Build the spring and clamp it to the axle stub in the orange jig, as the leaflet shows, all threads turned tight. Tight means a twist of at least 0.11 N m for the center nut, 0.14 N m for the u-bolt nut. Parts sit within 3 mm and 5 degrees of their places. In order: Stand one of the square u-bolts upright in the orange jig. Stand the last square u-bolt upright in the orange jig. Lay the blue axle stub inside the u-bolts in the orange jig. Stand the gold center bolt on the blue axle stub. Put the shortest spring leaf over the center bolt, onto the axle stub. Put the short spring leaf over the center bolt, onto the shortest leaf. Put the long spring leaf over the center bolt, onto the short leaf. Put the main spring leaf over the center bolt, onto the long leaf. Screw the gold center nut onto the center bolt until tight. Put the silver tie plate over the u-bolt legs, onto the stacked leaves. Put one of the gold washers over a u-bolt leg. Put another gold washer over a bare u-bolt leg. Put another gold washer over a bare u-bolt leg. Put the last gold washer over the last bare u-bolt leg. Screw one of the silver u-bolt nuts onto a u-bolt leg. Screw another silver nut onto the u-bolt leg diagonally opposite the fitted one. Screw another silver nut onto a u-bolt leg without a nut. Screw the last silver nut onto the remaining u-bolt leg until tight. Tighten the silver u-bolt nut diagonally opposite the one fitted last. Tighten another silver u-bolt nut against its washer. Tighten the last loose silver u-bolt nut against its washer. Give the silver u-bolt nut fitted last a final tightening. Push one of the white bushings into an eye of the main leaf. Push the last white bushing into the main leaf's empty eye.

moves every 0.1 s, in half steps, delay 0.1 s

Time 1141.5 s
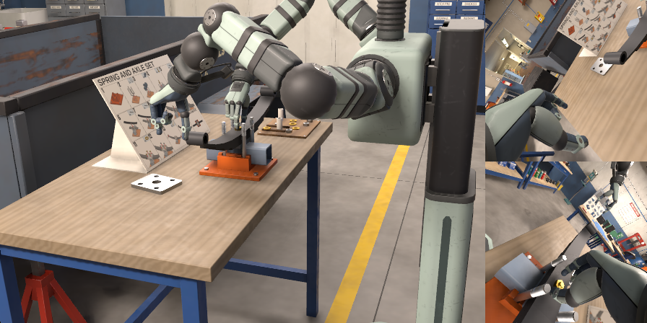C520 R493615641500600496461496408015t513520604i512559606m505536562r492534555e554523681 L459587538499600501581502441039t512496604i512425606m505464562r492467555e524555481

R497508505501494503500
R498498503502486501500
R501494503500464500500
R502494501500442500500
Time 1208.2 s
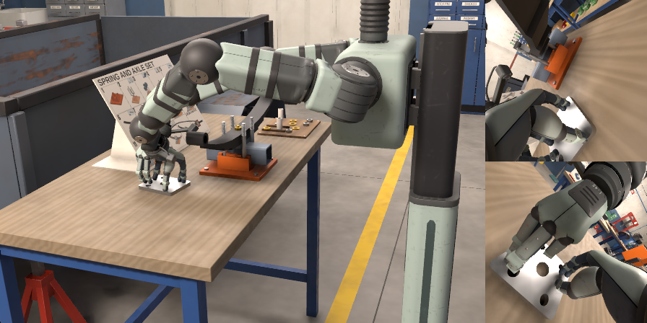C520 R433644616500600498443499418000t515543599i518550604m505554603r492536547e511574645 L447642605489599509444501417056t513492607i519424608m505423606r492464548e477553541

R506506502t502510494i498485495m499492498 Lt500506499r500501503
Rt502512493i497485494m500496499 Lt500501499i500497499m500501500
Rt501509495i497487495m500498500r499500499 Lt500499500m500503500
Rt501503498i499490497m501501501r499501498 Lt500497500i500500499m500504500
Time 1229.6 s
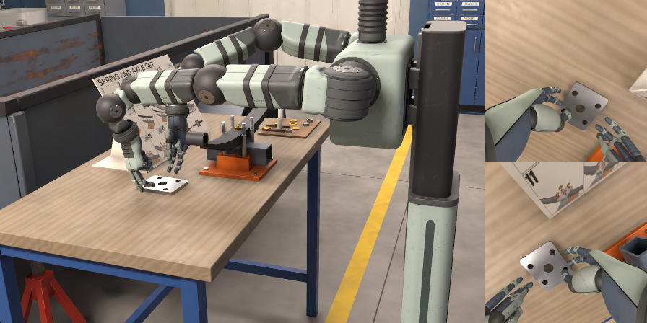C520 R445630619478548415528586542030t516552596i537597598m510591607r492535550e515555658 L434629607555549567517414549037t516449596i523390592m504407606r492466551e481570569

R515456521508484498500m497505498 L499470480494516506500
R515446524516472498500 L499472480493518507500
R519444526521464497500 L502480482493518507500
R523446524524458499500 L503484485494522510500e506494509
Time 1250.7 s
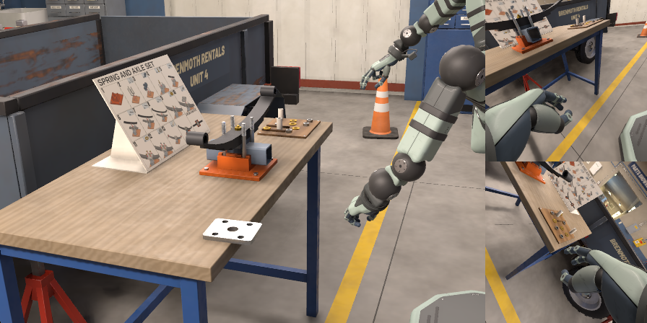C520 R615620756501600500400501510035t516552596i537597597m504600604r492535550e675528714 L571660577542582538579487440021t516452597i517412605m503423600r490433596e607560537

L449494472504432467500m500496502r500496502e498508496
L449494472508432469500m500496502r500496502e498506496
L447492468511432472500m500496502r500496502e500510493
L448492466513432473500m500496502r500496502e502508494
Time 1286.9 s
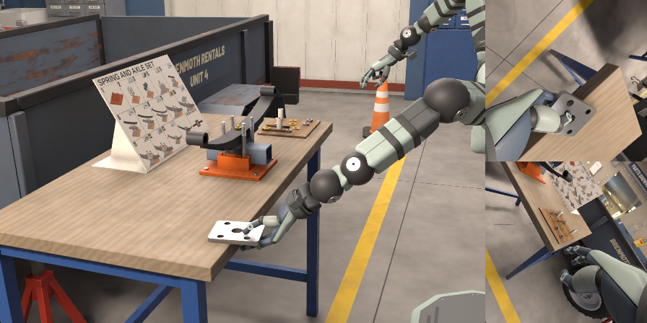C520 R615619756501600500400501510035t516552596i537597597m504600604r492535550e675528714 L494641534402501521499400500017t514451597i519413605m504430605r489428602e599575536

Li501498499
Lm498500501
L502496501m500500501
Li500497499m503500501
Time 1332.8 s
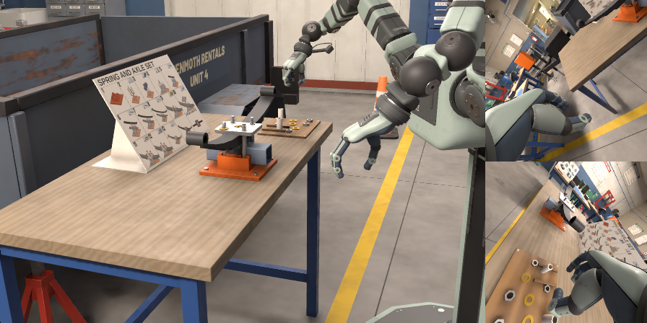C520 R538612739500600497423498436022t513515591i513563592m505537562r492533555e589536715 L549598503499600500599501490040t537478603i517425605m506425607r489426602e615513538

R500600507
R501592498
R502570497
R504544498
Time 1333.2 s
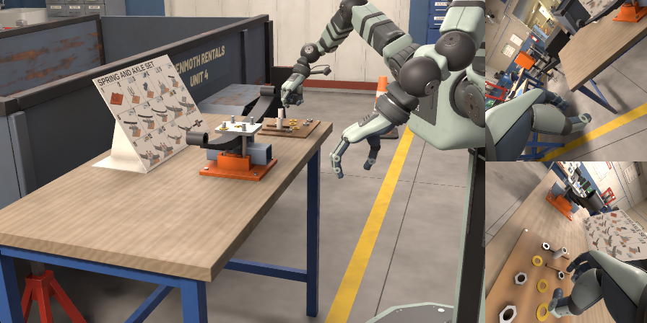C520 R537634744499600498422498437022t513515591i513563592m505537562r492533555e584547721 L549598503499600500599501490040t537478603i517425605m506425607r489426602e614513538

R503522499
R501508498
R501502498
hold
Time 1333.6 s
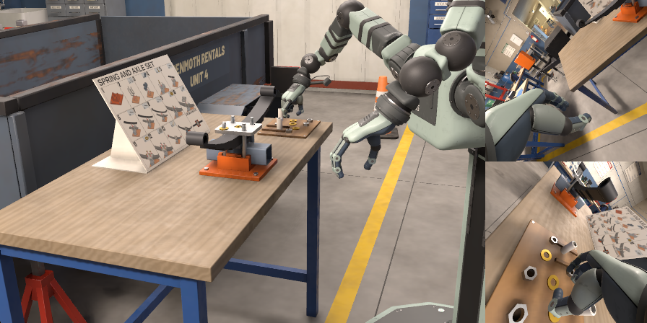C520 R538641744499600498422498437022t513515591i513563592m505537562r492533555e583551722 L549598503499600500599501490040t537478603i517425605m506425607r489426602e615513538

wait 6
R502498497
hold
R502498497
hold
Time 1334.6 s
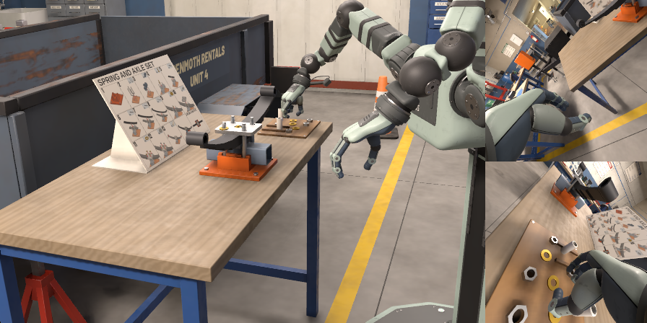C520 R537641744499600498422498437022t513515591i513563592m505537562r492533555e582551722 L549598503499600500599501490040t537478603i517425605m506425607r489426602e614513538

hold
R503508499i500501500
R503518499
R503524499
R501522498
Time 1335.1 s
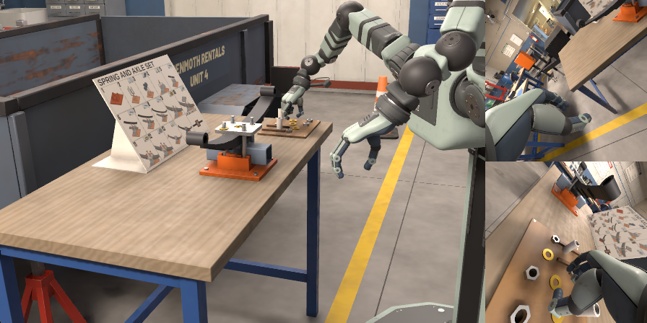C520 R538643744499600498422498437023t513515591i513564592m505537562r492533555e582552723 L549598503499600500599501490040t537478603i517425605m506425607r489426602e614513538

R501518498500500500500
R501512498
hold
hold
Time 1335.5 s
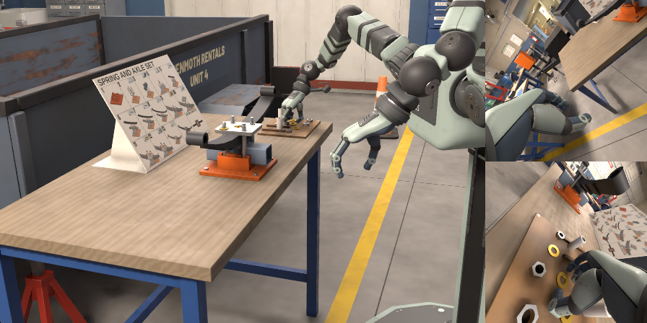C520 R537647744499600498422498437023t513515591i513564592m505537562r492533555e582555724 L549598503499600500599501490040t537478603i517425605m506425607r489426602e614513538

hold
Rt500504500i500496500
Rt501506500i501495500
Ri501495500
Ri501495500
Ri500495500
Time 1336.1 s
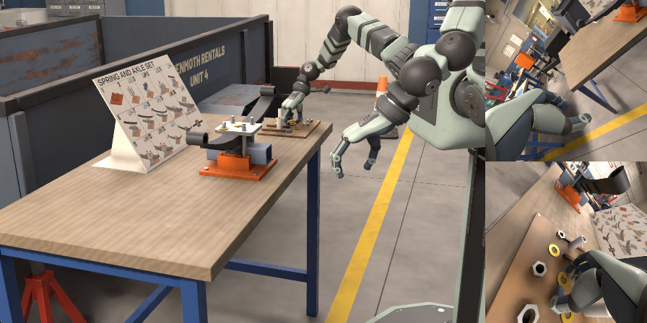C520 R537648744499600498422498437016t514520591i514560592m505537562r492533555e582555724 L549598503499600500599501490040t537478603i517425605m506425607r489426602e615513538

Ri500495500
Rt500502500i501495500
Rt500503500i501495500
Rt500502500i500499500
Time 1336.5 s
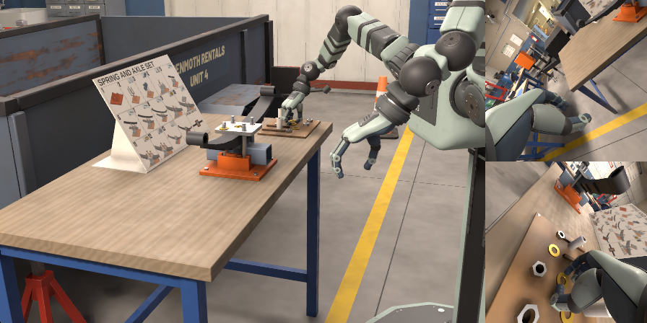C520 R537648744499600498422498437012t514521591i514555592m505537562r492533555e582555724 L549598503499600500599501490040t537478603i517425605m506425607r489426602e615513538

Rt500502498i500497498
Rt500503498i500496497m500500497r500500498
hold
Rt500504499i501494498r500500497
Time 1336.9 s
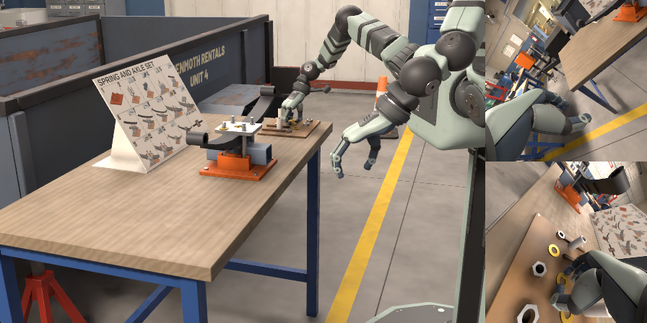C520 R537647744499600498422498437011t514522591i515554592m505537562r492533555e582555724 L549598503499600500599501490040t537478603i517425605m506425607r489426602e614513538

R502494497m500500497
R502490497t500504498r500500498
R503486499m500500497r500500498
R503484499
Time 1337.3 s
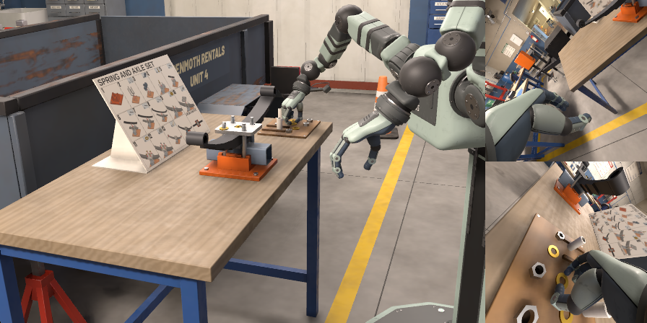C520 R538647743499600498422498437011t514522591i515554592m505537558r492534552e581555724 L549598503499600500599501490040t537478603i517425605m506425607r489426602e614513538

R501480498m500500498r500501498
R501480498
R503478499
R503482499
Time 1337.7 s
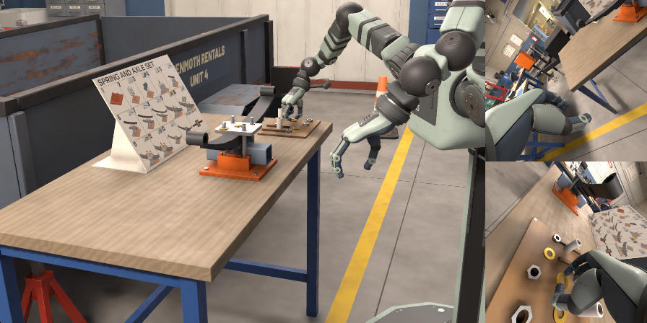C520 R537643744499600498422498437011t515522591i514554592m505537555r492534550e582552723 L549598503499600500599501490040t537478603i517425605m506425607r489426602e615513538

R501488498m500500499r500501499
R501494498
hold
hold
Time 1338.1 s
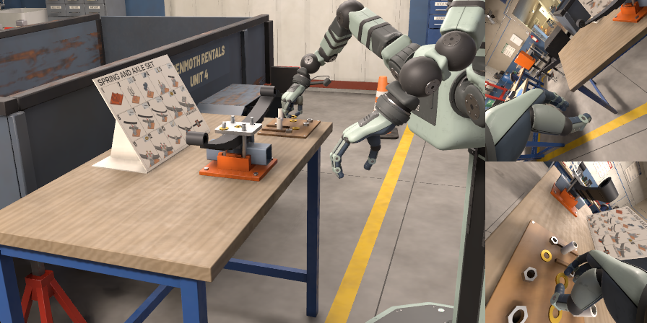C520 R537641744499600498422498437011t515522591i514554592m505537555r492535549e582551722 L549598503499600500599501490040t537478603i517425605m506425607r489426602e615513538

R503480499
R504456498
R502430497
R502410497
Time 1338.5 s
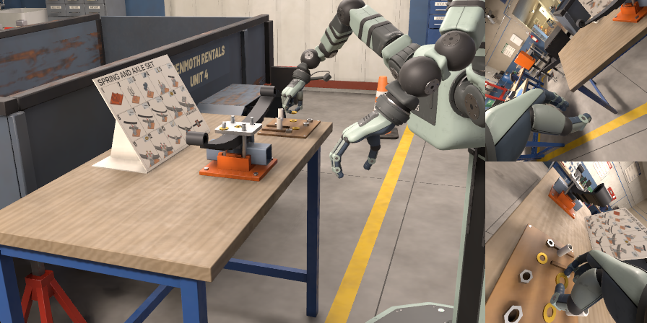C520 R537635744499600498422498437011t515522591i514554592m505537554r492535548e583549721 L549598504499600500599501490040t537478603i517425605m506425607r489426602e614513538

R502394497
R505392492
R511410472
R517436447
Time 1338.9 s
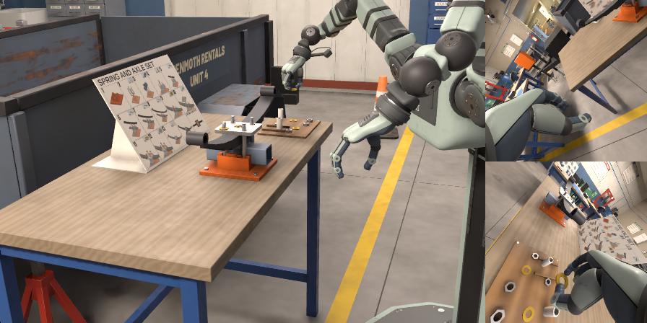C520 R537616743499600498422498437011t515522591i514554592m505537554r492535548e588538717 L549598503499600500599501490040t537478603i517425605m506425607r489426602e615513538

R523464420498500499500
R528482397
R526494386
R516498382498498499500
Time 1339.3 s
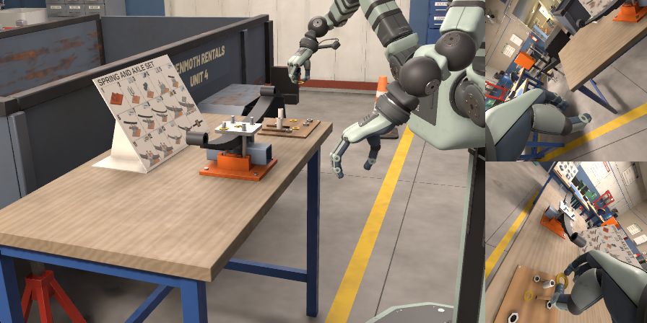C520 R543607724500600498422498437011t515522591i514554592m505537554r492535548e587525702 L549598503499600500599501490040t537478603i517425605m506425607r489426602e614513538

R495500382
R474500386499498497500
R452500393
R437498402
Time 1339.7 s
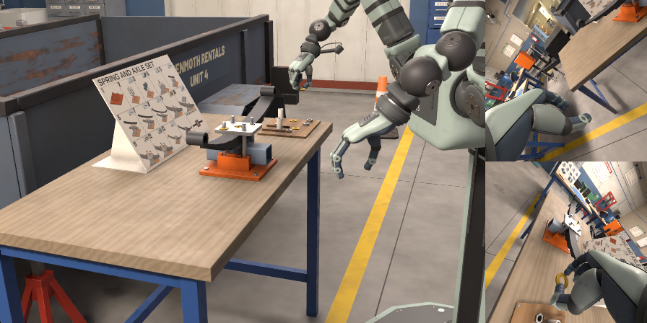C520 R541607703501600498423499436011t515522591i514554592m505537554r492535548e583518682 L549598503499600500599501490040t537478603i517425605m506425607r489426602e614513538

R423498412
R416500420
R412498422
R411498424
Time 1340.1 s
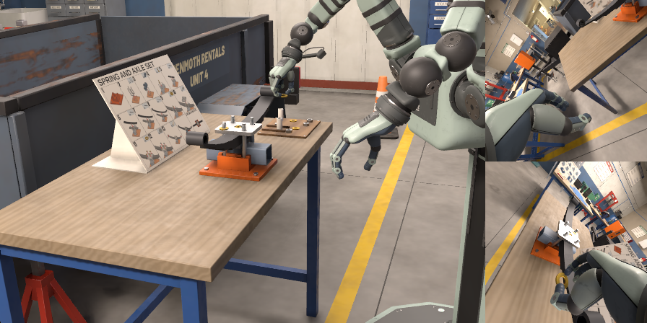C520 R526607683502600498423500436011t515522591i514554592m505537554r492535548e577519668 L549598503499600500599501490040t537478603i517425605m506425607r489426602e615513538

R410498425
R410498425
R413498428
R418500431
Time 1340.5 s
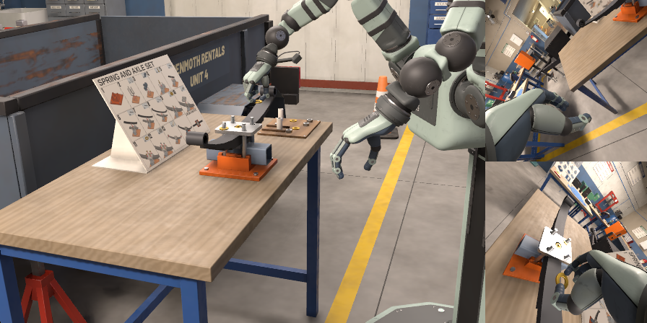C520 R504607665502600498423500436011t515522591i514554592m505537554r492535548e570523661 L549598503499600500599501490040t537478603i517425605m506425607r489426602e615513538

R431502441498500499500
R445504453
R465508470
R482510484
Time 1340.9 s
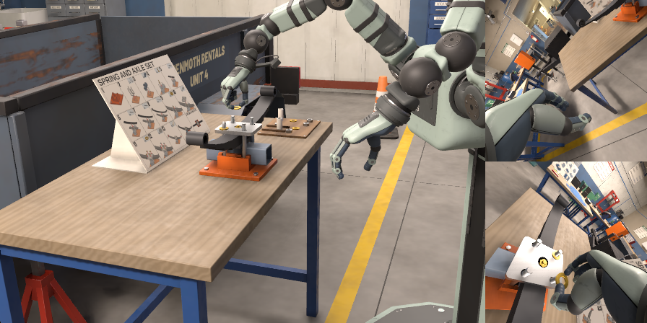C520 R490608654503600497423501436011t515522591i514554592m505537554r492535548e564530658 L549598503499600500599501490040t537478603i517425605m506425607r489426602e615513538

R494508494
hold
R501500503
hold
hold
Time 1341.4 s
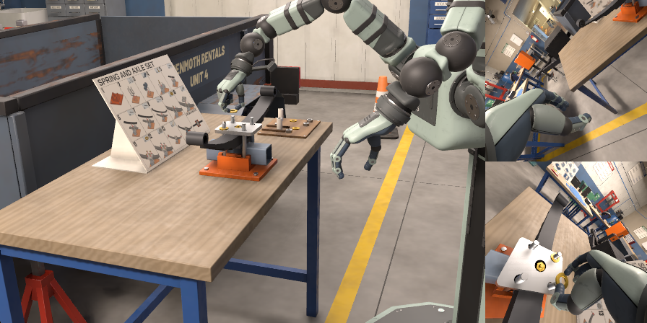C520 R488610652503600497423500436011t515522591i514554592m505537554r492535548e562532657 L549598503499600500599501490040t537478603i517425605m506425607r489426602e615513538

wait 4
R503500502
R502500504
hold
hold
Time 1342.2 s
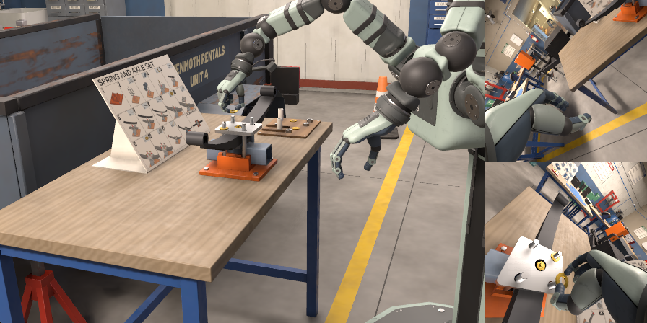C520 R488610652503600497423500436011t515522591i514554592m505537554r492535548e562532658 L549598503499600500599501490040t537478603i517425605m506425607r489426602e615513538

hold
R501506503499502502500
R501512503
R502518504
R502518501499500502500
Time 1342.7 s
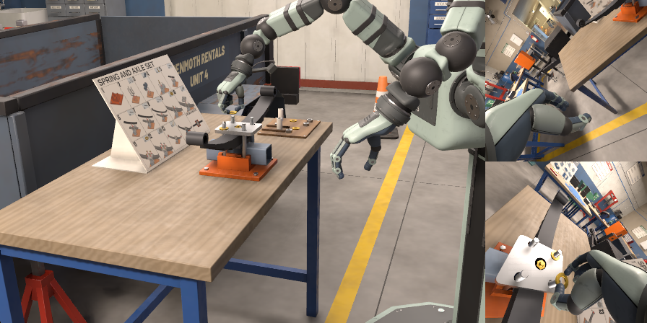C520 R487612652502600497422500437011t515522591i514554592m505537554r492535548e561532658 L549598503499600500599501490040t537478603i517425605m506425607r489426602e615513538

R502518501
R502518501
R502518501
R503514502
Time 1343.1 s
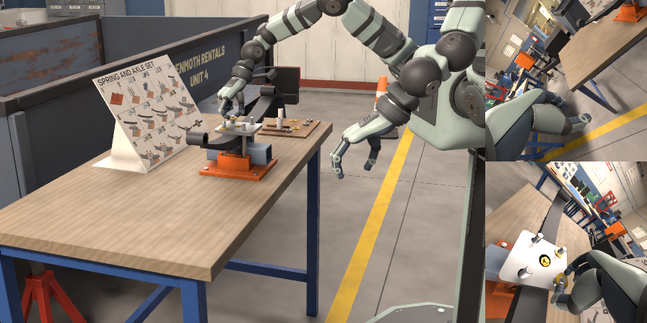C520 R487616652501600496422499437011t515522591i515554592m505537554r492535548e560534658 L549598503499600500599501490040t537478603i517425605m506425607r489426602e615513538

R503508502
hold
hold
hold
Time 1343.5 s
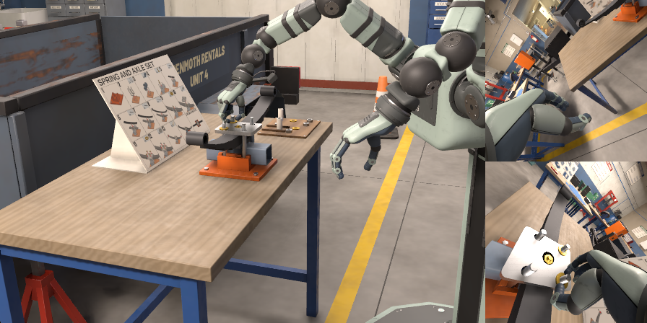C520 R487618653501600496422499437011t515522591i514554592m505537554r492535548e559535657 L549598503499600500599501490040t537478603i517425605m506425607r489426602e615513538

Rt499503499i501493497
hold
hold
Rt500502499i501497498
